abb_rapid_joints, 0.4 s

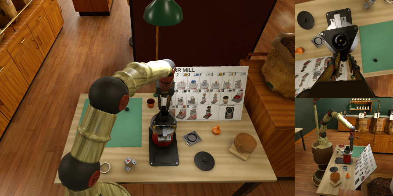R joints 59 14 25 82 0 60 156, 345 -519 232, 0 0 -100, 57 82 0, 25. Torso joints 144. Base. Camera -230 -119 1084, 59 -31 -75, -47 -88 -1
MoveAbsJ [58.8,13.8,24.5,81.7,-0.1,59.7,156.2], vmax, fine, tool0;
g_MoveTo 25.0;
Set_torso [144.1];
Set_base [0.0,0.0,0.0];

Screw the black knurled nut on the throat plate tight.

MoveAbsJ [58.9,13.8,24.5,81.7,0.5,59.5,159.8], vmax, fine, tool0;
g_MoveTo 40.0;
